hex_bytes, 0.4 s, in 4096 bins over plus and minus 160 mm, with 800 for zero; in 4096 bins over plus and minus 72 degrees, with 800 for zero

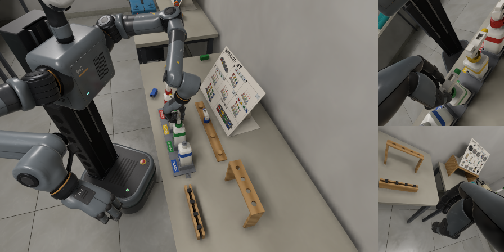R -227 636 235, 0 100 0, 94 0 -33, 28, tips 16 24 123, 26 69 124, 6 69 124, -13 40 66. L -51 755 684, 24 97 -3, 97 -24 -11, 17, tips 22 -28 124, 25 -65 125, 6 -58 124, -14 -43 56. Base. Camera 1720, 0 76 65, 100 0 0

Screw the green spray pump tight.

800800800800800800B508008008008008008008008008008008008008788ED5E98337FB6C89C77DC8A87F78107757F48007417FF7FE81B84D800800800
